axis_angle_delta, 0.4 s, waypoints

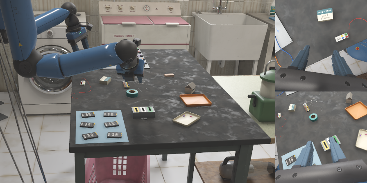R 494 -220 1042, 42 60 -68, 83 -55 3, 43. L 452 289 997, 28 -4 -96, -82 -53 -22, 59. Base. Camera -66 -1390 1531, 41 83 -39, 90 -43 4

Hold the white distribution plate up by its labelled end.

right position: 2.8 9.6 0.0; rotation: -0.02 0.05 1.00 19.8; gripper: 3.0
left position: -0.8 -2.8 -2.9; rotation: 0.11 0.26 -0.96 26.6; gripper: 5.0
base: 0.0 0.0 0.0
